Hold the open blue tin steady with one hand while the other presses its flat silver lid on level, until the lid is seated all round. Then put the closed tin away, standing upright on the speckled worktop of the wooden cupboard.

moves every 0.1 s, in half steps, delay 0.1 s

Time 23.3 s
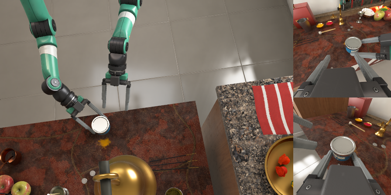C570 R443794326567555450441500419064e388747414 L461782341491563423401500511080e474748447

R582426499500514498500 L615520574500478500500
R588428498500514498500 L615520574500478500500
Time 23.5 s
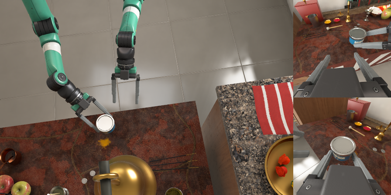C570 R450787326564556448437499422064e390747416 L471783348497563422400500504080e477750455

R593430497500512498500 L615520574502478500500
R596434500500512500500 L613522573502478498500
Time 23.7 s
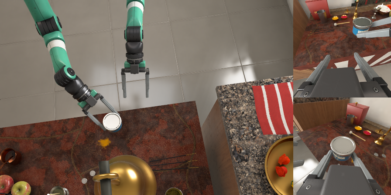C570 R460779326562556444433500426064e396746415 L484785356503563422400499496080e479752465

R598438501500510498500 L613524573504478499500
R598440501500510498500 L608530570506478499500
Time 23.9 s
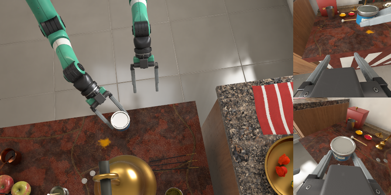C570 R469773326560555442430500428064e400744413 L494787363508564423401500490080e479752470

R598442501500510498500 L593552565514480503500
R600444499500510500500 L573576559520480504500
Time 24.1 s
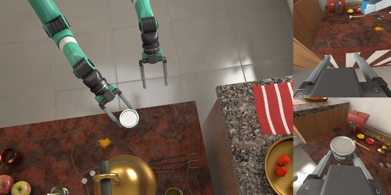C570 R475770326559555441429500430064e403743412 L501789368511565425401499485080e478752472

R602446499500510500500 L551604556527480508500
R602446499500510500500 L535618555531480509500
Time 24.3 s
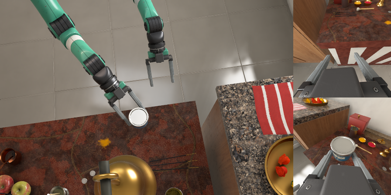C570 R485764325557555439426500432064e409740410 L507797373514570430402499479080e478752473

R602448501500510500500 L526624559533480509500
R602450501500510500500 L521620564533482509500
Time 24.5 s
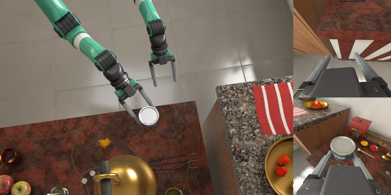C570 R496758325554555436424500435064e420733407 L511811379516579440404498471080e478752472

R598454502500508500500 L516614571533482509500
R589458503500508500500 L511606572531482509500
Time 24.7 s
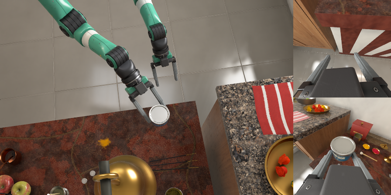C570 R506754325552555435422500438064e427726405 L512822385517585449406498466080e479752470

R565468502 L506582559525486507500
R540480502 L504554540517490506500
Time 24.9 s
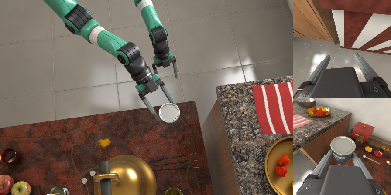C570 R513751326550555434420500440064e433719404 L513830391517589458408499461080e480752469

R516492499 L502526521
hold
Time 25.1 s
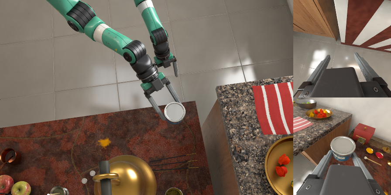C570 R514750326550555434420500440064e435717404 L513833393517590461409499459080e480752468

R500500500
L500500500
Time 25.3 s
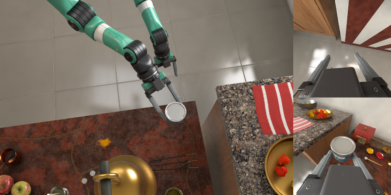C570 R515750326550555434420500440064e435716403 L513834394517591462409500459080e480752468

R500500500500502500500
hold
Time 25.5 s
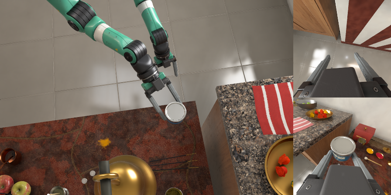C570 R515750326550555434420500440064e435716403 L513834394517591462409500459080e480752468

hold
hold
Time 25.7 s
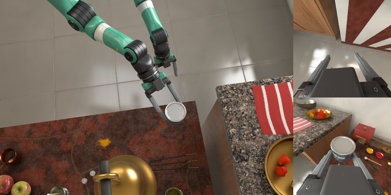C570 R515750326550555433420500440064e435716403 L513834394517591462409500459080e480752468

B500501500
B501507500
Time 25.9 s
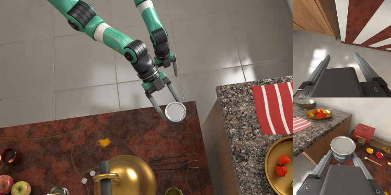C570 R515750326550555433420500440064e436716403 L513834394517591462409500459080e480752468

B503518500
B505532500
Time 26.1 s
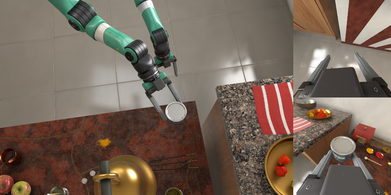C570 R517750326550555433420500440064e438716404 L515834394517591462409499459080e483752469

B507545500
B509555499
